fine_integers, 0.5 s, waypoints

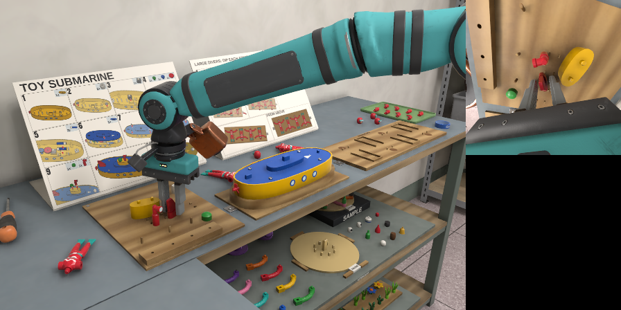R 790 157 20, 0 0 -100, 99 15 0, 24. Base. Camera 255 755 460, 50 -78 -38, -84 -54 -1
79008,15670,1985,20493,23759,-48,2443,0,0,0

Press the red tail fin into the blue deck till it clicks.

79000,15547,3061,20493,23760,-49,43,-8,9,0
